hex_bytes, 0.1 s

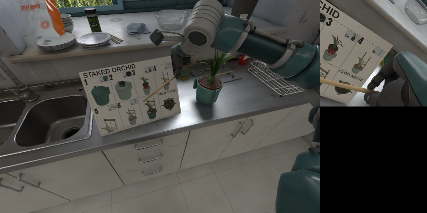R 59 289 444, 0 100 3, -19 -3 98, 0, tips 15 37 125, 16 55 126, 6 44 66, -10 42 59, -21 41 53. Base. Head -15 46. Camera 580, 0 72 69, 100 0 0

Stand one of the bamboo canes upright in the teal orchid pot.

7CC8267D98277CA819FFF800800800800800800800800800800800800800800800800800800800800
